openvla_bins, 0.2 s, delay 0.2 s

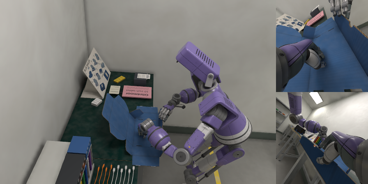R 188 199 1832, -45 88 -15, -32 -31 -89, 42, tips 14 18 124, 21 75 125, 4 75 126, -12 76 121. L 41 302 1770, -5 81 59, 21 58 -79, 14, tips 15 -32 124, 21 -62 126, 4 -60 126, -12 -60 121. Base. Camera 2065, 4 -81 -58

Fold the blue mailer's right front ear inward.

128 125 132 129 127 127 112 128 128 128 128 128 128 128 128 128 128 128 128 128 128 128 128 128 128 49 129 127 129 128 129 128 128 128 128 128 128 128 128 128 128
